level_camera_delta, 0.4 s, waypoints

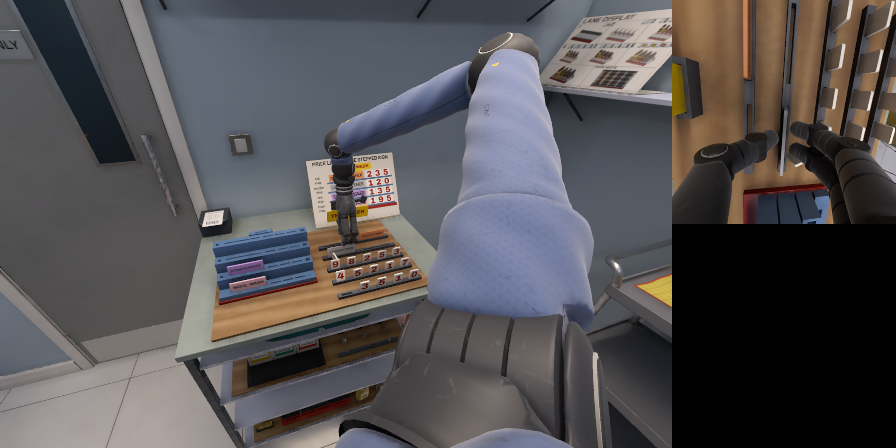R 37 580 773, 5 99 -16, 30 -16 -94, 14, tips 0 -19 177, 15 17 178, -15 18 178. Base. Head -51 33. Camera 1516, 0 56 83, 100 0 0

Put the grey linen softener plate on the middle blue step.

R500516497500501500501t500500500i500500499m500500500 B500500500
